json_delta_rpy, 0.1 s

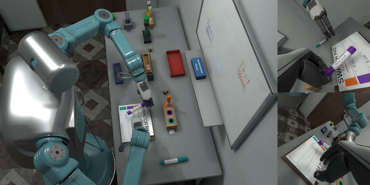R 405 -67 97, 13 7 -99, -4 100 6, 30, tips 15 24 125, 21 70 126, 4 69 126. L 459 90 75, 7 -5 -100, -38 92 -7, 12, tips 15 -33 124, 21 -61 125, 4 -60 126. Base. Camera 375 -581 1326, 4 51 -86, 99 -12 -3

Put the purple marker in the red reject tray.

{"right": {"position": {"x": 15.7, "y": -14.0, "z": 4.1}, "rotation": {"roll": 0.7, "pitch": -1.9, "yaw": -0.2}, "grip": 0.31}, "left": {"position": {"x": 10.6, "y": 15.5, "z": 0.5}, "rotation": {"roll": -0.3, "pitch": -0.6, "yaw": 3.9}, "grip": 0.00}}
